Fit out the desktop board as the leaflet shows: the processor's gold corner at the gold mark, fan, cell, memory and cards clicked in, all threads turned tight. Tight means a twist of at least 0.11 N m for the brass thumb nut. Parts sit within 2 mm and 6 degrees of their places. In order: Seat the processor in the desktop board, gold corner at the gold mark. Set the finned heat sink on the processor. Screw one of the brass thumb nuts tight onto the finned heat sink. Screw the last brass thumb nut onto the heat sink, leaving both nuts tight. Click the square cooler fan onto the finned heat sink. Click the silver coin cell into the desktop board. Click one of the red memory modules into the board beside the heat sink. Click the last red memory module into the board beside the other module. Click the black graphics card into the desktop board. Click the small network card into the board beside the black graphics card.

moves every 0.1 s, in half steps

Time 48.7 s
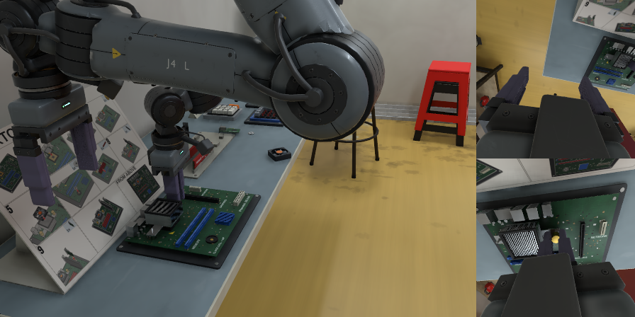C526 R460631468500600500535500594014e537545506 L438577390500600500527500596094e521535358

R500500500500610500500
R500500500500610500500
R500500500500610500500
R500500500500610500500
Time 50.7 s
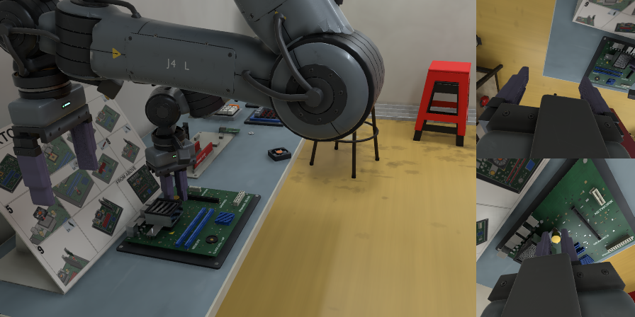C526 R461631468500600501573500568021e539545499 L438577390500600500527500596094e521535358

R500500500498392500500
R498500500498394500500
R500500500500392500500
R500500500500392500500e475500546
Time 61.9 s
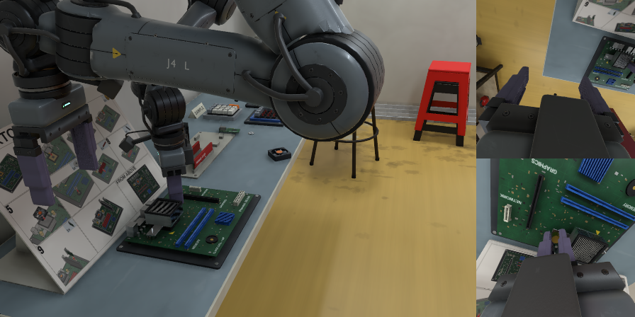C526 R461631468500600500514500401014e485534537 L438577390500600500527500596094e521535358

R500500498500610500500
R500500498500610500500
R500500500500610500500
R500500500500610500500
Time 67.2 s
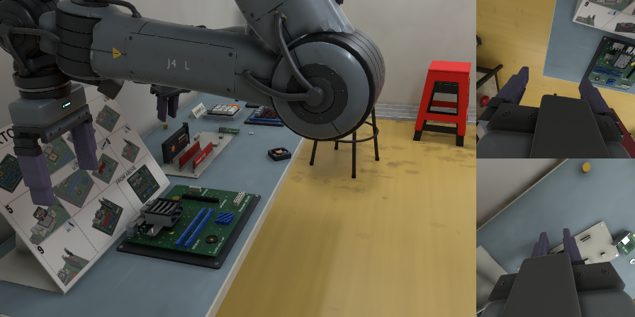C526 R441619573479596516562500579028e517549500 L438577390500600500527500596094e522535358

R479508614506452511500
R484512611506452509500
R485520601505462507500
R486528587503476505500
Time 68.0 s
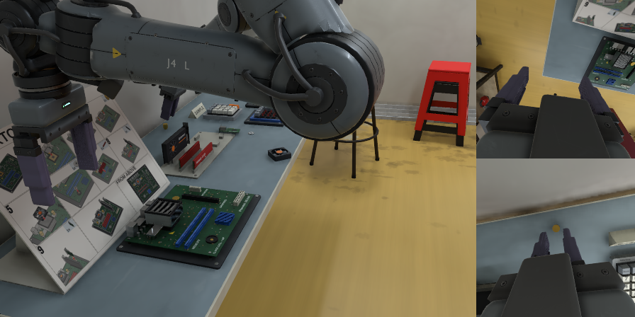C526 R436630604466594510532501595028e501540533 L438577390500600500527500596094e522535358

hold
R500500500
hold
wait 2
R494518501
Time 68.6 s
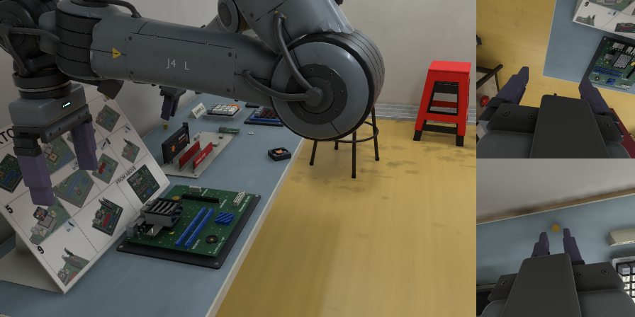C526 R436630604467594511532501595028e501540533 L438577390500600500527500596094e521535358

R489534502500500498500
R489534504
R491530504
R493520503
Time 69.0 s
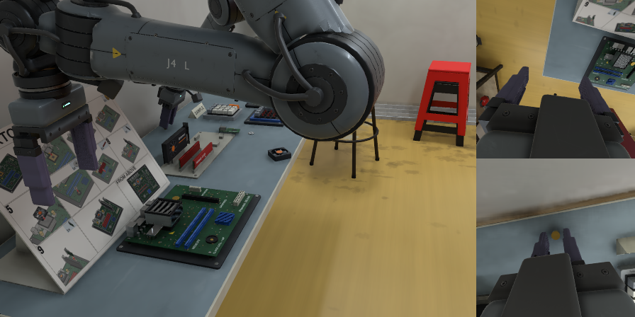C526 R434638605467594511532500595028e495536538 L438577390500600500527500596094e521535358

R496510501
hold
hold
R500500500500500500482
hold
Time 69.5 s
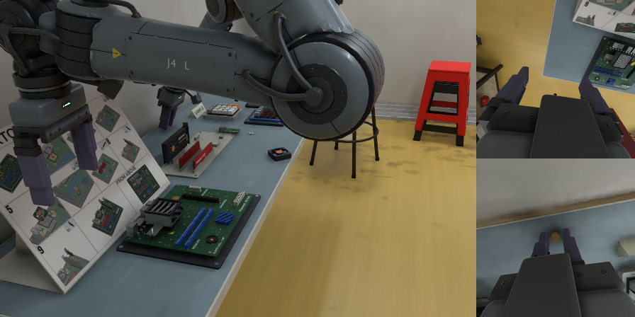C526 R434638605467594511532500595028e493535540 L438577390500600500527500596094e521535358

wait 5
R500500500500500500495
R500500500500500500504
hold
hold
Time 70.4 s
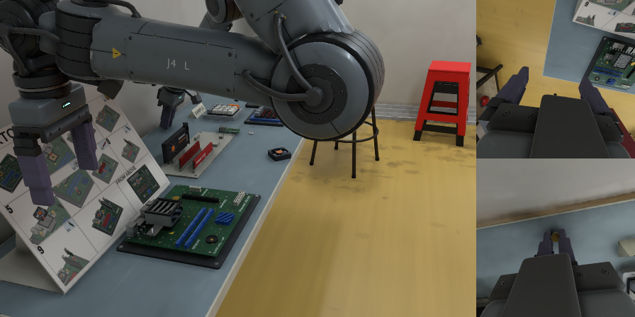C526 R433638605467594511532500595015e493535540 L438577390500600500527500596094e521535358

R499470496
R500440490
R503428474
R504428458
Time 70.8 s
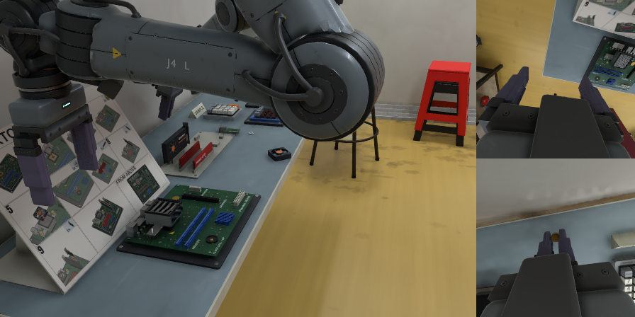C526 R434628602468594511532500595015e501540532 L438577390500600500527500596094e521535358

R505440438500492500500
R507454420500478500500
R506468401498454500500e516518444
R506480389498434500500
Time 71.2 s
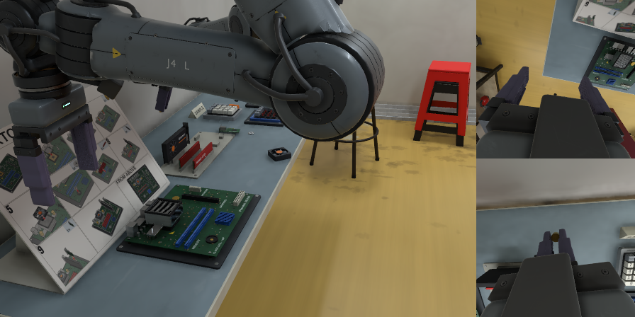C526 R435617585466594505515499599015e507546518 L438577390500600500527500596094e521535358

R508486381498428500500
R511490376498428500500
R511490372498428500500
R510490378498428500500
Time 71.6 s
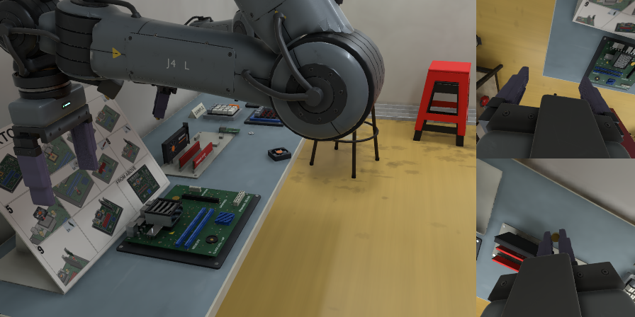C526 R437614559468594488462499593015e509548510 L438577390500600500527500596094e521535358

R506490401500438500500e533496529
R506494422498450500500e562484574
R513496429496454499500e556476582
R511494421496448501500e539472574
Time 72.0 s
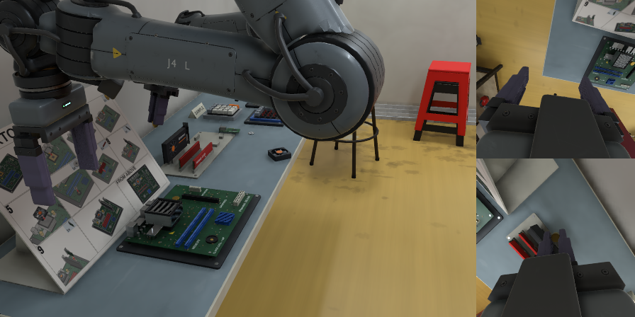C526 R439612540476594477429499570015e519545521 L438577391500600500527500596094e521535358

R511492398498434500500e522468581
R515492383498422500500e499464585
R519490375498416500500e473464578
R521490376498416500500e447466567
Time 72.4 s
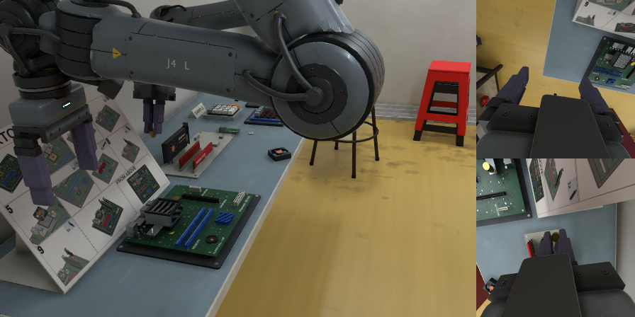C526 R442610516492594467402499522015e519538537 L438577390500600500527500596094e521535358

R520490380498418498500e423470553
R519490384498418498500e403472539
R517488383500420500500e388472522
R517488383500424500500e378474500
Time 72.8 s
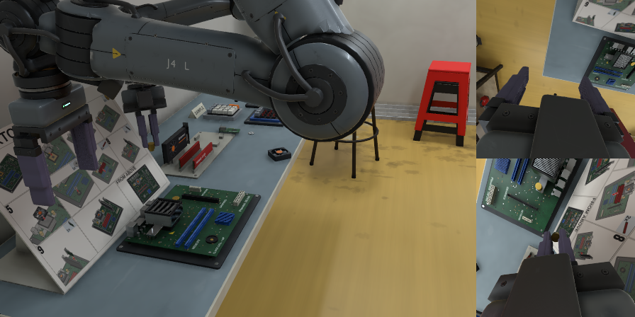C526 R446608490512594469407499462015e500532546 L438577390500600500527500596094e521535357

R517490385500428498500e370476478
R517490387500428498500e366474455
R514492391500428500500e366472433
R511498396500432500500e375468418
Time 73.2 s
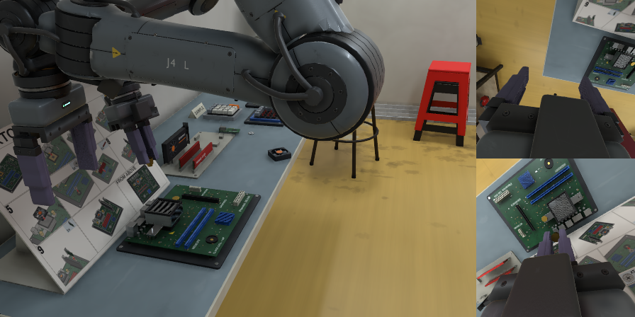C526 R449606465527594480441500419015e471527536 L438577390500600500527500596094e521535357

R511510408500444500500e392466413
R509524420500460500500e416468415
R508544434500480500500e443478424
R504560448e473498436
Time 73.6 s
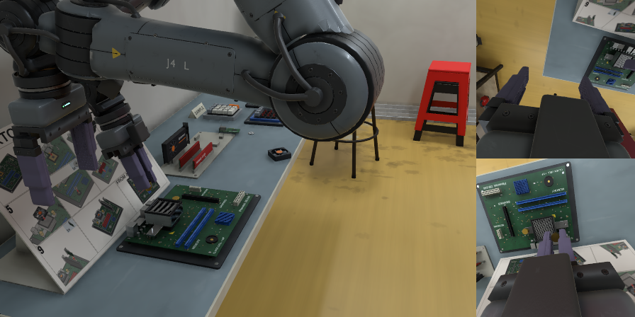C526 R451612447532594490469500405015e452520518 L438577390500600500527500596094e521535357

R502568466e499516449
R504564480
R501548492
R500530498
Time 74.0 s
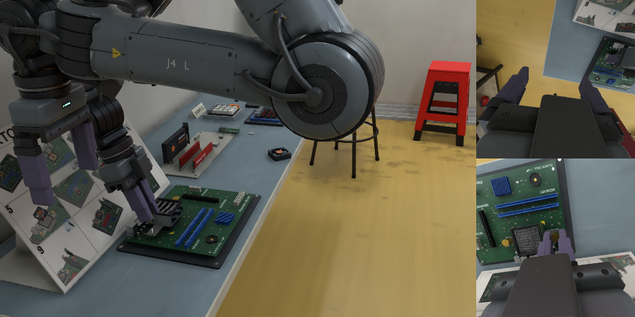C526 R452625442532594489468500405015e453524508 L438577390500600500527500596094e521535358

R500514500
hold
hold
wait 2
R498506502
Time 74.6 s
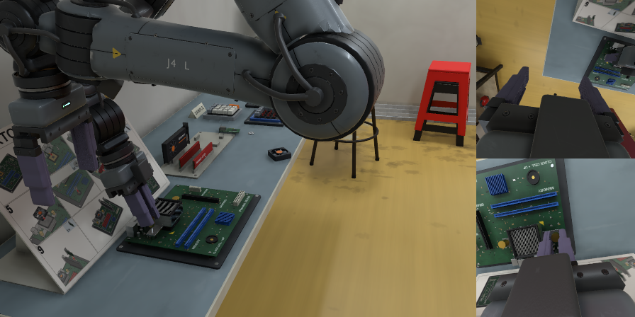C526 R452627442532594489468500405015e454524508 L438577390500600500527500596094e521535358

R497512504500500498500
R498518502
R500518500
hold
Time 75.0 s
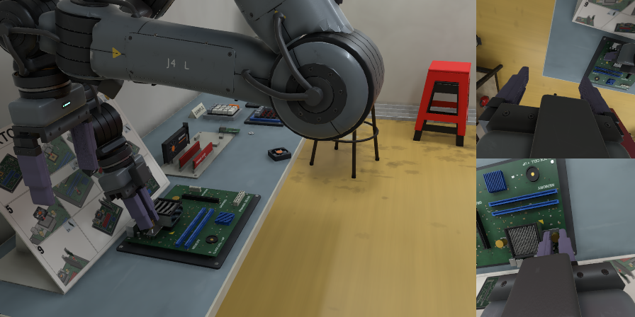C526 R451629442533594489468500405015e454525506 L438577390500600500527500596094e521535358

R502512500
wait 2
R500500500500500500510
R500500500500500500506
hold
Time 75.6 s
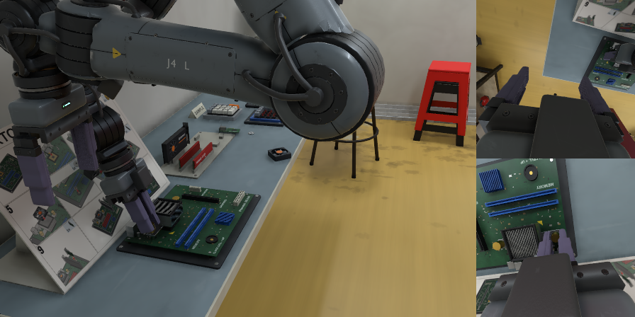C526 R451630442533594489468500405015e454525505 L438577390500600500527500596094e521535358

hold
hold
hold
R500500500501500504500
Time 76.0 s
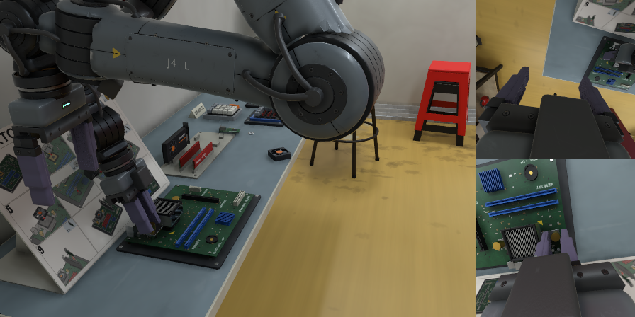C526 R451630442532594489468500405021e454525505 L438577390500600500527500596094e521535358

R500502500507500520500
R502502500512500535500
R502500500513500541500
R500498500511494539500
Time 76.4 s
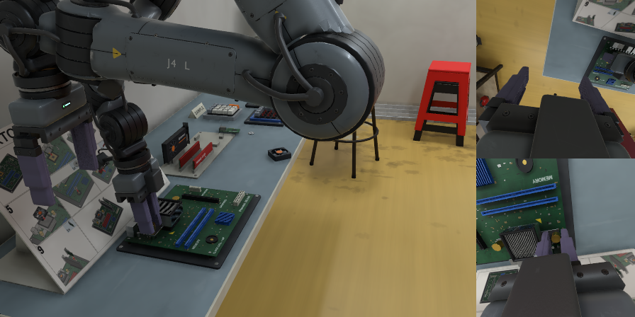C526 R451631442508600497469500405021e456526509 L438577390500600500527500596094e521535358

R500498500505460525500
R500498498502422511500
R498498500502406502500
R500500500500402500500
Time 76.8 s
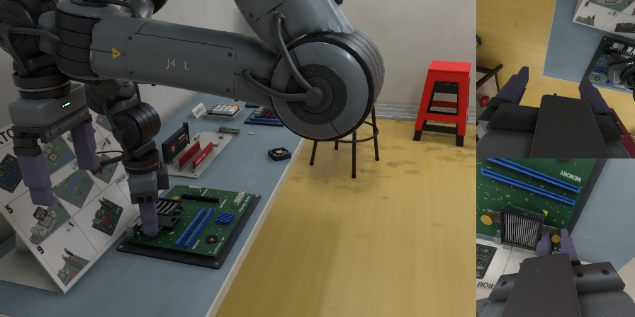C526 R451630442500600500526500403021e451522506 L438577390500600500527500596094e521535358

R500500500500402498500
R500500502500410498479e477476482
R500500500500446500500
R502500500500482500500
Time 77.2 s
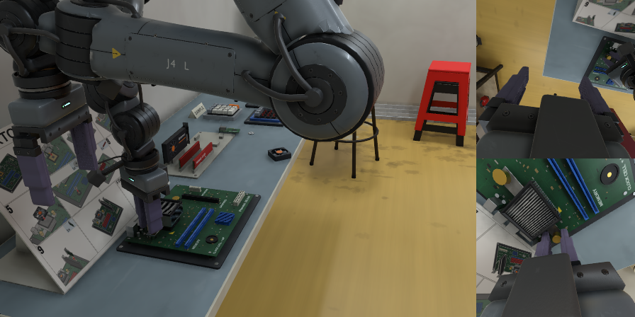C526 R451630442500600501571501429021e446517502 L438577390500600500527500596094e521535358

hold
hold
hold
hold
hold
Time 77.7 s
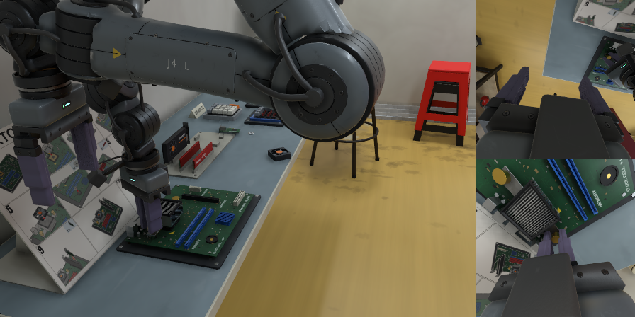C526 R452630442500600500571500429015e446517502 L438577390500600500527500596094e521535358

R498500500500548500500
R498500500500594500500
R498500500500610500500
R498500500500612500500
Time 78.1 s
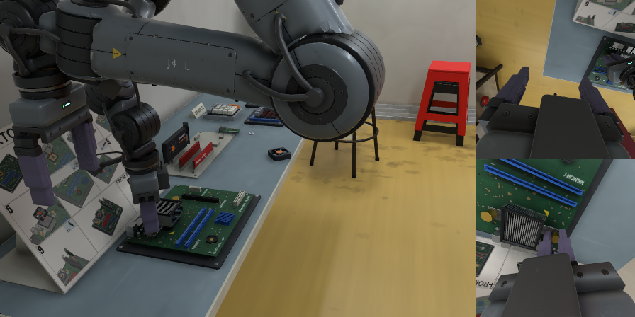C526 R452630442500600500512500401015e452523507 L438577390500600500527500596094e521535358

R498500500500610500500
R498500502500610500500
R498500502500612500500
R498500502500612500500
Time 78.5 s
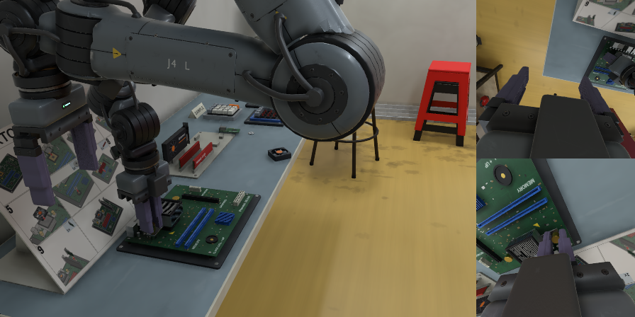C526 R452630442501600500433500425015e462531511 L438577390500600500527500596094e521535358

R498500502500610500500
R498500502500610500500
R498500502500610500500
R498500502500612500500
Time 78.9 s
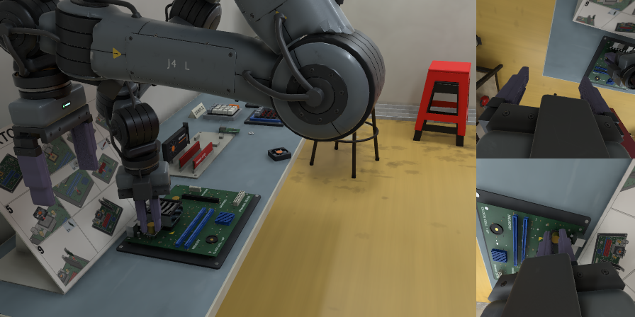C526 R452630442500600499400500500015e475539512 L438577390500600500527500596094e521535358

R498500502500612500500
R498500502500610500500
R498500502500610500500
R500500502500610500500
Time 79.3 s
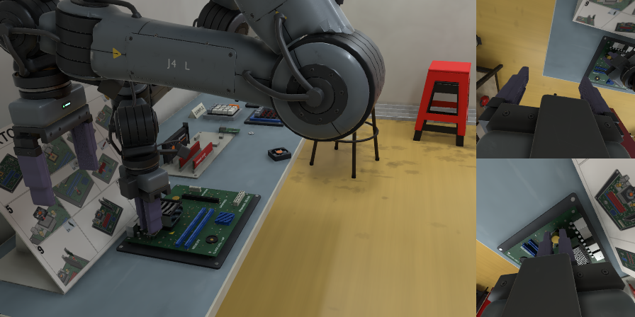C526 R451630442500600499434500575015e490545510 L438577390500600500527500596094e521535358

R500500502500610500500
R500500502500610500500
R500500502500610500500
R500500502500610498500e544506482
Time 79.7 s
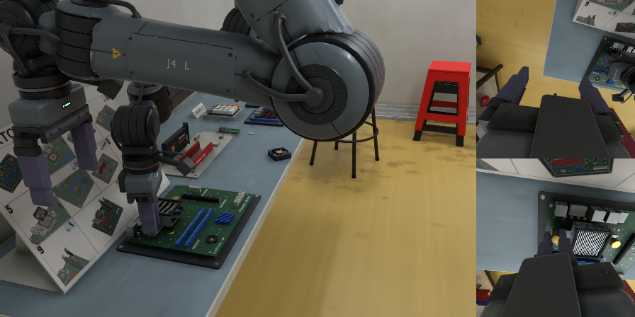C526 R451630442499600500513500599015e504548507 L438577390500600500527500596094e521535358

R500500502500612498500
R500500500500610500500
R500500500500610500500
R500500500500610500500
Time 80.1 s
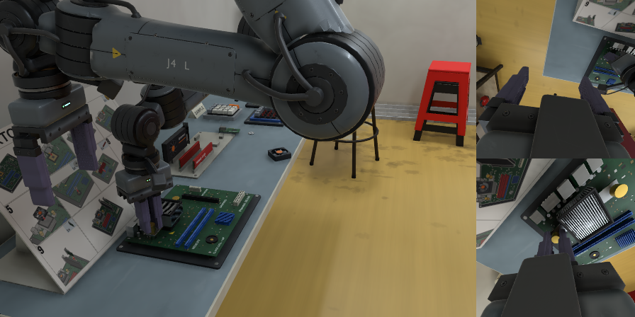C526 R451631442500600500583500556015e513549503 L438577390500600500527500596094e521535358

R500500500500612500500
R498500500500610500500
R498500500500610500500
R498500500500610500500e513500472
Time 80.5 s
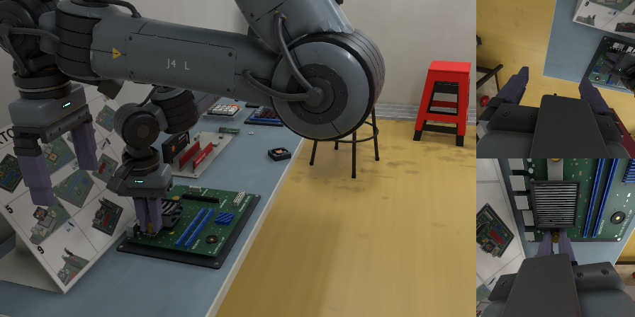C526 R452631442500600500597500475015e518549497 L438577390500600500527500596094e521535358

R498500500500610500500
R498500500500602500510
R498500500500564500506
hold
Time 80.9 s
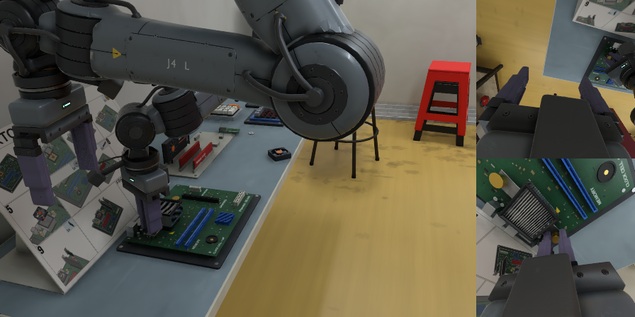C526 R452631442500600500566500425015e520549490 L438577390500600500527500596094e521535358

R498500502500502500500
hold
hold
hold
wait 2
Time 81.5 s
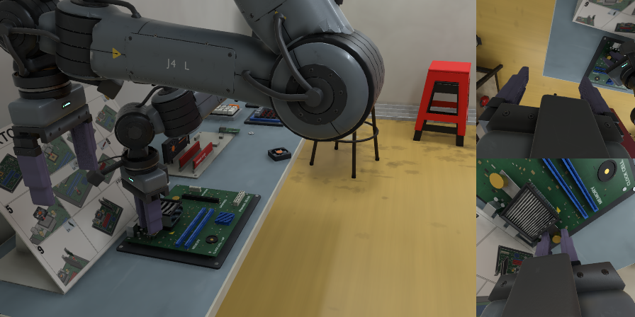C526 R451631442500600500566500425021e520549490 L438577390500600500527500596094e521535358

R500500498500452500500
R500500498500406500500
R500500502500390500500
R500500500498390500500e483500536
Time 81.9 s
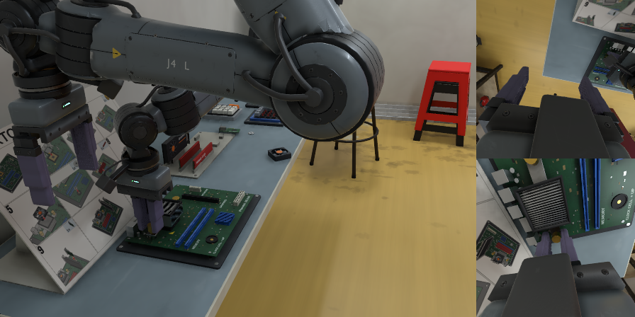C526 R451631442500600501592500461021e518549495 L438577390500600500527500596094e521535358

R500500500498390500500
R500500502500390500500
R500500498500390500500
R500500500500390498500
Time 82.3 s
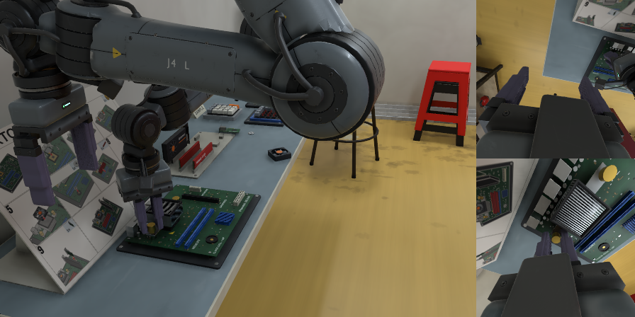C526 R451631442499600501585500553021e513549502 L438577390500600500527500596094e522535358

R500500500500390498500
R500500500498390500500e462498517
R500500500498390500500
R500500502500390500500
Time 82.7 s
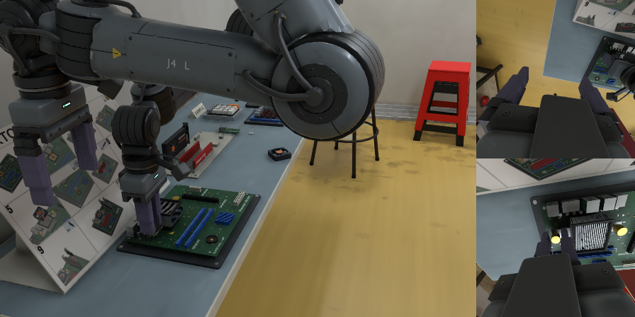C526 R451631442499600500516500599021e505548507 L438577390500600500527500596094e521535358

R500500498500390498500
R500500498500390498500e439488511
R498500500500390500500
R500500502500390500500
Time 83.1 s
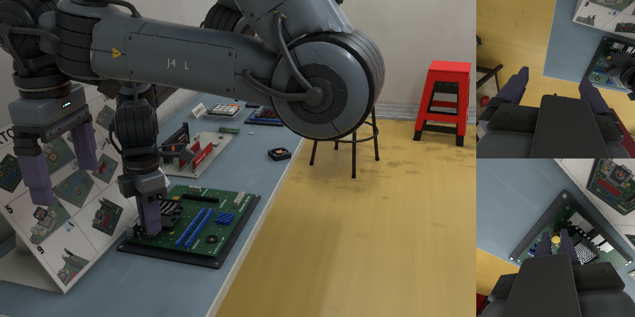C526 R451631442499600500437500577021e492545510 L438577390500600500527500596094e521535358

R502500500500390498500
R500500498500390498500
R498500500500390500500
R500500500500390500500
